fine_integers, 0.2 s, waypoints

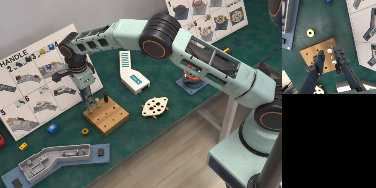R 596 295 109, -1 -1 -100, 100 -2 -1, 28. Base. Camera -213 609 1116, 53 -37 -76, -62 -79 -4
59584,29530,10868,22365,22031,-169,2780,0,0,0

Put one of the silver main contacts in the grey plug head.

59656,29570,10804,22358,22045,-38,2781,-15,2,1
